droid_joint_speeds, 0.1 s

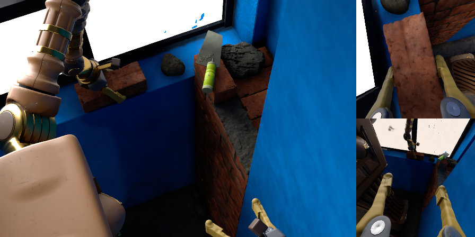R joints 146 5 -1 116 -117 72 -138, 387 -77 306, -18 89 -42, 98 10 -18, 100. L joints 129 42 -41 125 126 -42 0, 277 507 36, 47 3 -88, 3 -100 -2, 85. Torso joints 512. Camera 183 -370 1366, 15 46 -88, 93 -37 -3

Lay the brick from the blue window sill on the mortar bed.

[-0.01, -0.03, 0.03, -0.02, 0.02, -0.02, 0.02, 0.00, 0.50, -0.30, -0.33, 0.31, -0.25, 0.13, 0.23, 0.34, 0.000]
